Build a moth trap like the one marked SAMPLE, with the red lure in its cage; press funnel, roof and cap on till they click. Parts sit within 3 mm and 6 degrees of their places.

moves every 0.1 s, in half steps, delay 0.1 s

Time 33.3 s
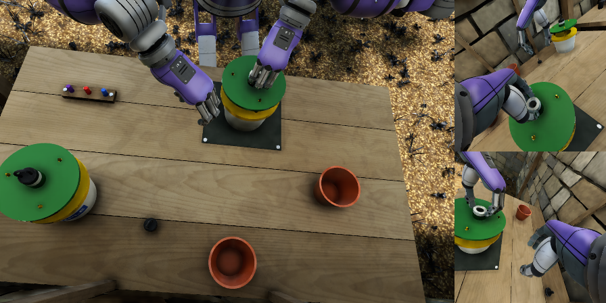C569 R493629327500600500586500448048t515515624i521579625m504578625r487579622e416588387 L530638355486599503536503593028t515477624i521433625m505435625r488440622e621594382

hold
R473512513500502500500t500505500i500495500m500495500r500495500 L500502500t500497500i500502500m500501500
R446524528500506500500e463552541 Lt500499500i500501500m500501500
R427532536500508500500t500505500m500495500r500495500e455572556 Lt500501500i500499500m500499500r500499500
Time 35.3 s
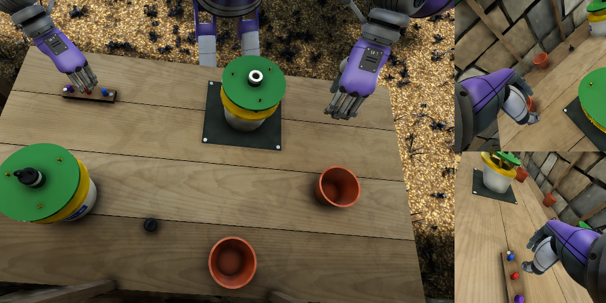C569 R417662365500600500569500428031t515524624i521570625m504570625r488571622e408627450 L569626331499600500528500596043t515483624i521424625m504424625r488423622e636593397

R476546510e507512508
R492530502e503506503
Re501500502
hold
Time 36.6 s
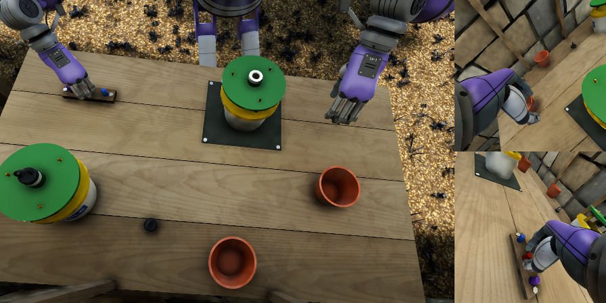C569 R412678368500600500569500427020t515529624i521563625m504563625r488564622e410630454 L570629330500600500527500596043t515483624i521424625m504424625r488423622e637594397

Rt500504500i500495500m500495500r500495500
Ri500494500m500495500r500495500
Rt500504500i500494500m500495500r500495500
Rt500504500i500494500m500495500r500495500
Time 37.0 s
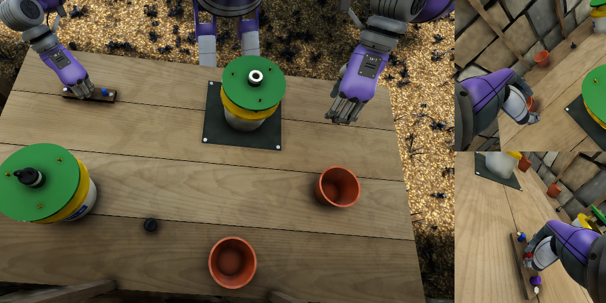C569 R412679368500600500569500427010t515532624i521557626m504557625r487558622e411631454 L570628330500600500527500596043t515483624i521424625m504424625r488423622e637594397

R500496500t500501500i500498499m500499500r500494500
R500484500t500505499i500496498m500499499r500495500
R502466499t501507498
R520444496500496500500t501508498i500495499m500497499r500497500e494488495
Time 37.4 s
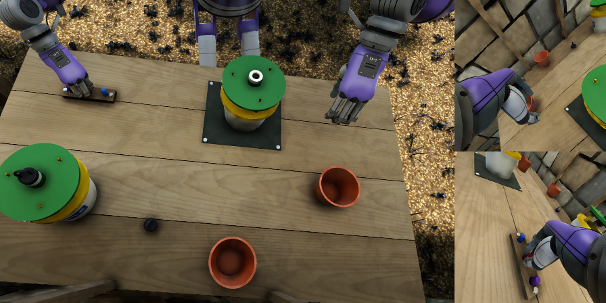C569 R412677368500600500569500427008t515532625i521555626m504555626r487551622e411630454 L570629330500600500527500596043t515483624i521424625m504424625r488423622e637594397

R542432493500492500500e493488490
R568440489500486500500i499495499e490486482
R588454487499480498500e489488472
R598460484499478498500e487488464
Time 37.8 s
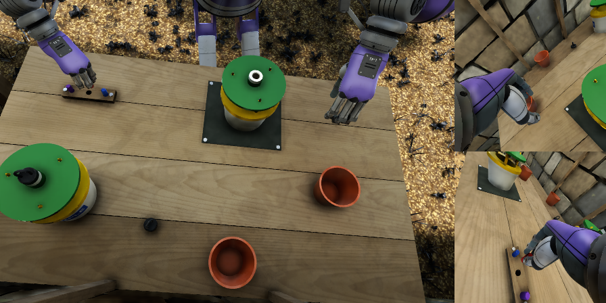C569 R420664366499600500573500431006t515534624i522554626m504555626r487549622e409628452 L570628330500600500527500596043t515483624i521424625m504424625r488423622e637594397

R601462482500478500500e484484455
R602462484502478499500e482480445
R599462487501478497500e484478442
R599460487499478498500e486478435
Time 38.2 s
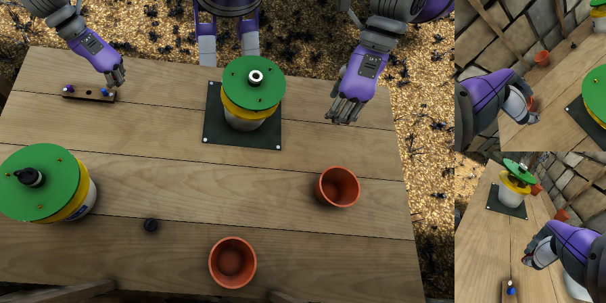C569 R445655362499600500584501446002t516536624i521552625m504554626r487548622e405623439 L570628330500600500527500596043t515483624i521424625m504424625r488423622e637594397

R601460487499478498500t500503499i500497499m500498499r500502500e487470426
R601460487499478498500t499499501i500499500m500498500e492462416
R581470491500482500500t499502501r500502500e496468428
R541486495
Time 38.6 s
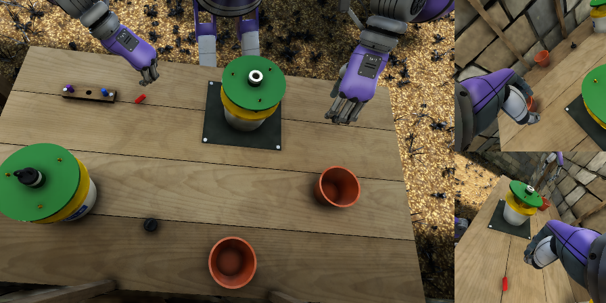C569 R464647359500600500591500459000t516538623i521550625m504552625r487550622e403617426 L570628330500600500527500596043t515483624i521424625m504424625r488423622e637594397

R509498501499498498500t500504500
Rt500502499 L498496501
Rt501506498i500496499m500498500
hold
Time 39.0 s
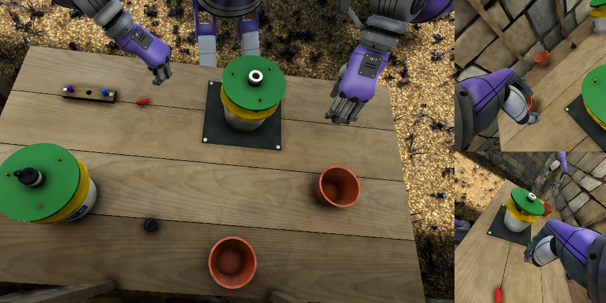C569 R469645359500600500593500463000t515540624i521551626m504551625r487551622e402615422 L570628330500600500527500596043t515483624i521424625m504424625r488423622e637594397

R500500500i500497499
Rt500496501i500508502m501496495r500499499
Rt500479504i500526504m502489481r502490488
Rt498459502i497540502m502490462r503483467
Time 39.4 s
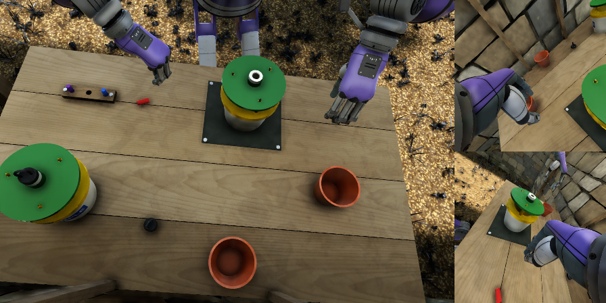C569 R469645359500600500593500463001t515536625i521559628m505545619r488548619e402615422 L570628330500600500527500596043t515483624i521424625m504424625r488423622e637594397

Rt500459500i496541498m502496460r503489453
Rt501467496i496527496m501505470r501499460
Rt501481496i496518495m500505486
hold
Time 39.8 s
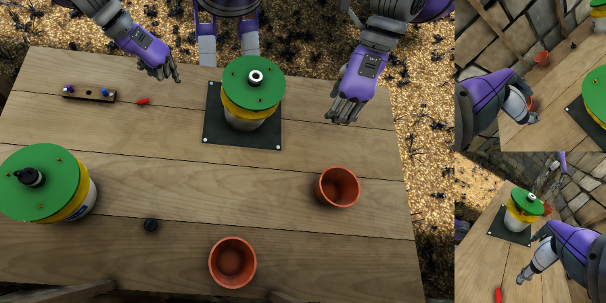C569 R469645359500600500593500463060t515495625i517598626m507542578r491537572e402615422 L570628330500600500527500596043t515483624i521424625m504424625r488423622e637594397

Rm500501498r499502497
Rr499502497
R498502501502502499500t500503501i500496501
R489508499506510494500t500509501i500490501
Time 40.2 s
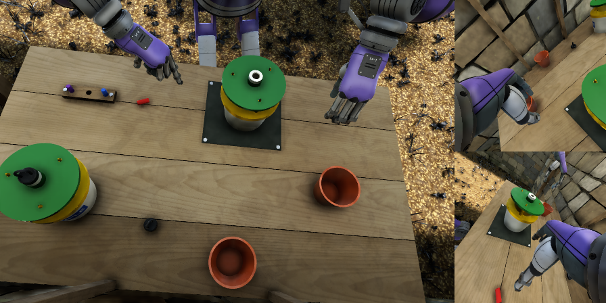C569 R469645359500600500593500462069t515489623i515603625m506543574r490540566e402615422 L570628330500600500527500596043t515483624i521424625m504424625r488423622e637594397

R481516500513520488500t500511501i500488501
R475520500516524484500t500512500
R471522501515528483500t500511500i500492499
R473522502515528483500t500511500i500490500
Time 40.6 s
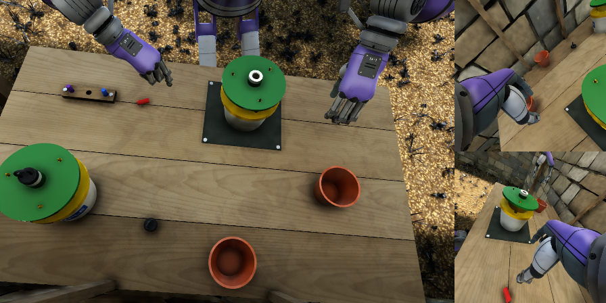C569 R465649359510599509586496449051t515501624i515591626m507543574r490540566e403617427 L570628330500600500527500596043t515483624i521424625m504424625r488423622e637594397

R471522501517528482500t500513500i500490500
R471522501518528484500t500511500i500489500e504516532
R471524501518528484500t500510500i500489500e505518530
R471524501517528482500t500509500i500490500
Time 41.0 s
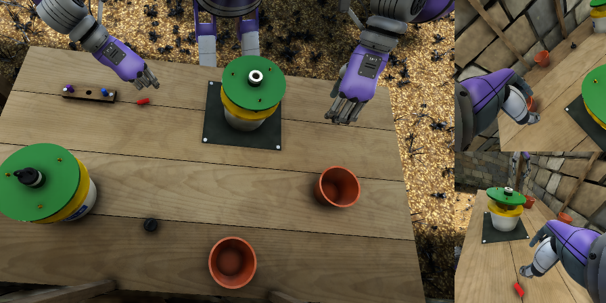C569 R459653360526595517572493431031t515515624i515578626m507543574r490540566e403620434 L570628330500600500527500596043t515483624i521424625m504424625r488423622e637594397

R471524503517528482500t500508500i500494500
R471524503518528484500t500500499i500496499
R473522502518528484500t500499500
R471524503517528482500t500499500
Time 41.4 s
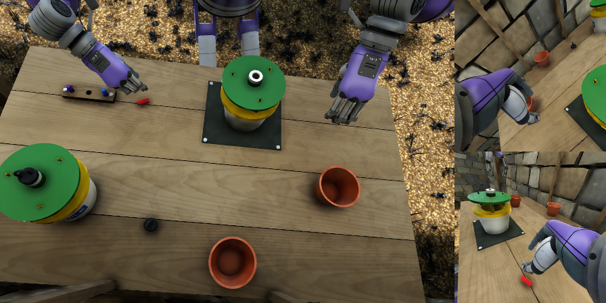C569 R454658361543588522555494417020t515522624i516569625m507543574r490540566e405622441 L570628330500600500527500596043t515483624i521424625m504424625r488423622e637594397

R471532503517528482500t500506500i500495500m500500499r500500499
R475552502516524484500i500495499m500500497r500500497e500486515
R480568502513520488500t500501500i499502500m500500499r501500500e497476503
R486570502506512494500t500499500i499504500m500500501r500500501e495478491
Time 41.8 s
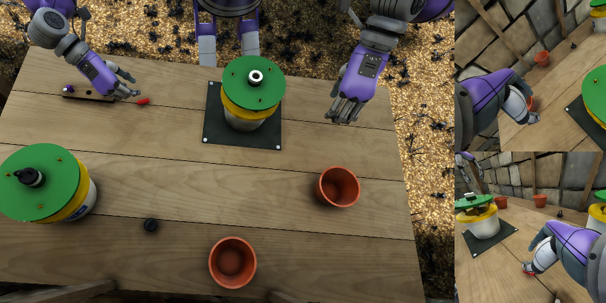C569 R449667361558578523538499407014t515525624i516565624m507543572r490541564e405622445 L570628330500600500527500596043t515483624i521424625m504424625r488423622e637594397

R494554502502506499500t500499500e496486487
R498528501i500501501r500500501e497490490
R500508500
R500500500500500500500
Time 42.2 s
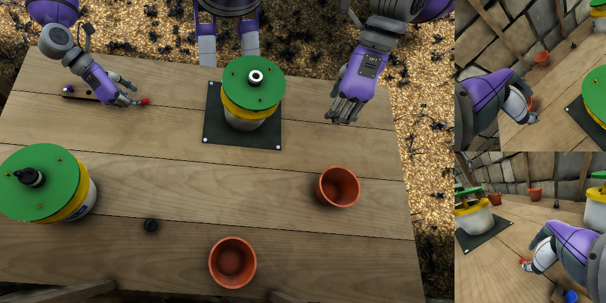C569 R448676362560577522533500406017t515524624i515570625m507543574r490540566e405618443 L570628330500600500527500596043t515483624i521424625m504424625r488423622e637594397

hold
hold
R501518497500498500500t500503500i500495499
R501536497t500505500i500494500e495492477
R499538498i500494500e494486475
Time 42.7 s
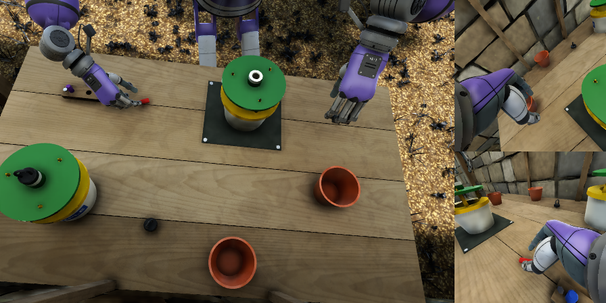C569 R448679361560577522534500406015t515526624i515567625m507543574r490540566e404618442 L570628330500600500527500596043t515483624i521424625m504424625r488423622e637594397

R500530500t500504500i500495500e496492482
R500520500t500504500i501494500e498496486
R500512500i501494500e498496488
R500506500t500503500i501495500
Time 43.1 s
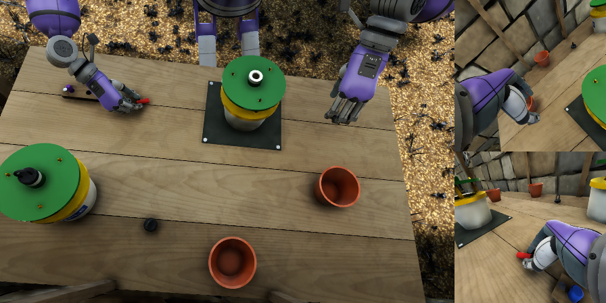C569 R448685361560577522534500406005t515531624i516560626m507543574r490540566e403616438 L570628330500600500527500596043t515483624i521424625m504424625r488423622e637594397

R500502500t500504500i501494500
Rt499500500i500499500
Rt500504499i500495498
Rt500508497i501491496m500500497r500500497
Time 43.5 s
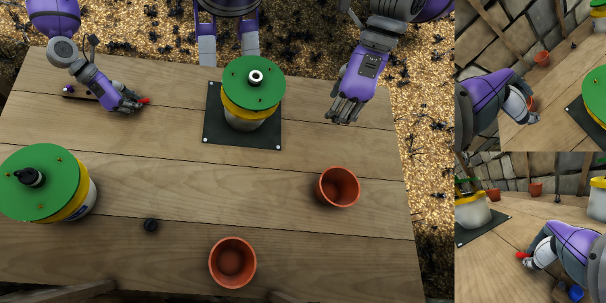C569 R448685361560577522534500406004t515532625i516558626m507543574r490540566e403616438 L570628330500600500527500596043t515483624i521424625m504424625r488423622e637594397

R500498500t500509497i501490496
R500488500t501511497i502490497m500500497r500500497
R500470500t501507498i501495498m500500497r500500497
R502442499498498501500t501505499i500497499m500500497r500500497
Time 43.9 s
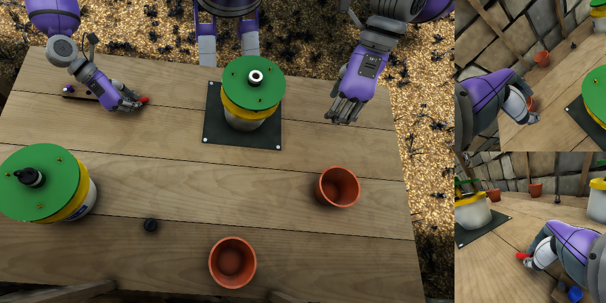C569 R448683361560577522534500406002t515532624i516556625m507544571r490540563e403615438 L570628330500600500527500596043t515483624i521424625m504424625r488423622e637594397

R506416500i500497499m500500497e507482527
R513400500494494500500i500496499m500500497r500501498e505488530
R519392500487488500500t502506498i501494498e505492523 Le501496502
R529402499482482502500t502507498i501493498m500500497r500501498e503498510
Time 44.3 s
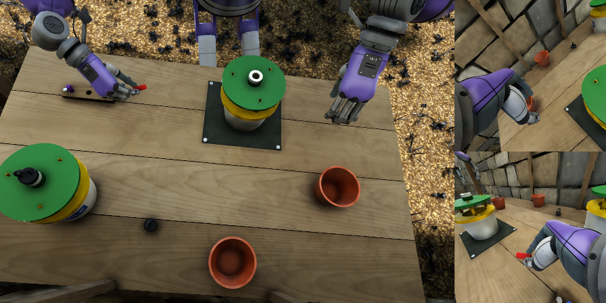C569 R450661361558579520539495408003t515533624i516557625m507544567r490541559e404611444 L570628330500600500527500596043t515483624i521424625m504424625r488423622e637594398

R540418500478478503500t502508498i502492497r500501498e501506502
R546438498473476502500t501510497i501491497m500501498r500501498
R546460498471474503500t501511497i501490496m500501498r500501498
R546474500471472503500t501509497i501493497
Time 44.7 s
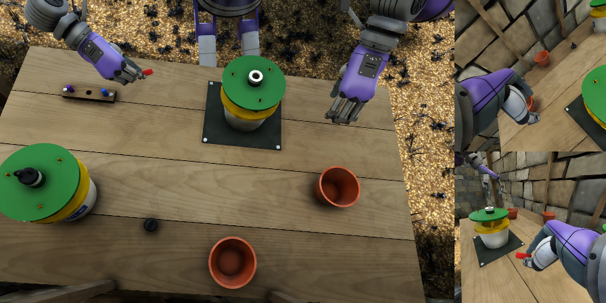C569 R459648361552584515555480419002t515533624i516556625m507545564r490542557e404612444 L570628330500600500527500596043t515483624i521424625m504424625r488423622e637593398

R546482500471474503500t502505499i501496499
R546484500471474501500t501504499i500497499m500500501r500500501
R544484499471474503500m500499502r500499502e496516482
R544484499471474503500
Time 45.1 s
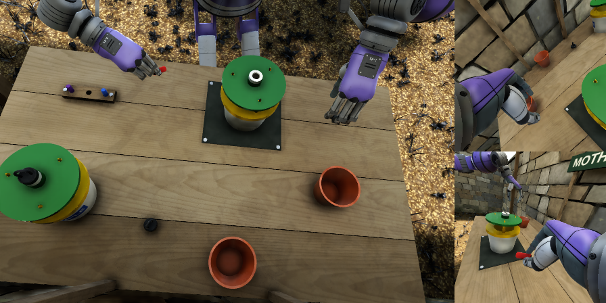C569 R468644360549587507568468434003t515533624i516557625m507545564r490543557e404614441 L570628330500600500527500596043t515483624i521424625m504424625r488423622e637593398

R544484501471476503500m500500502r500499502
R544484501471476503500
R544486501471474503500
R544486499471474503500
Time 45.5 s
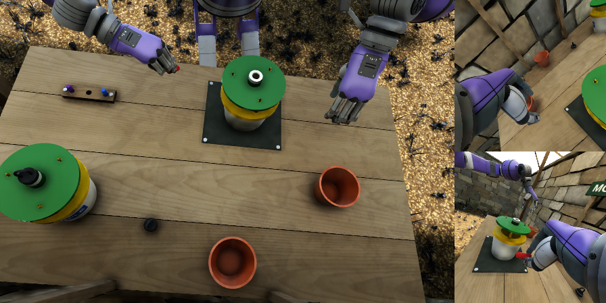C569 R477641360545589497580458457003t515533624i516557625m507544566r490542559e403615435 L570628330500600500527500596043t515483624i521424625m504424625r488423622e637594398

R544484499471474503500
R544484501471474503500
R544484501471474503500
R544484501471476503500
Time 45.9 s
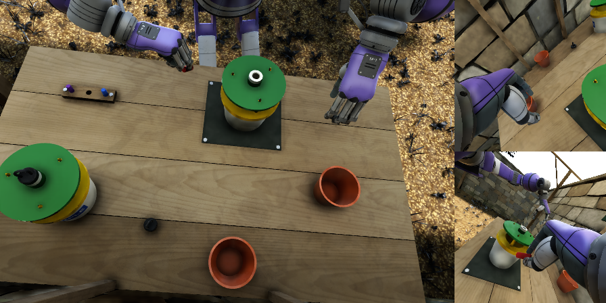C569 R488637359544588485588454487003t515533624i516557625m507545566r490541559e402614425 L570628330500600500527500596043t515483624i521424625m504424625r488423622e637594398

R544484501472476505500
R544484501470474503500
R544486499471474503500
R544486499471474503500t501505499
